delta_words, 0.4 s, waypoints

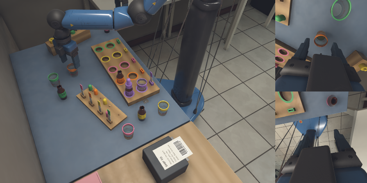R -86 648 1097, 0 100 0, -49 0 87, 75. L -309 709 756, 0 100 0, -86 0 51, 68. Base. Camera 792, 0 77 63, 100 0 0

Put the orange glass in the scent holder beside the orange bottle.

R right 0 L down 45 near 2 tipaway 0 B500500500
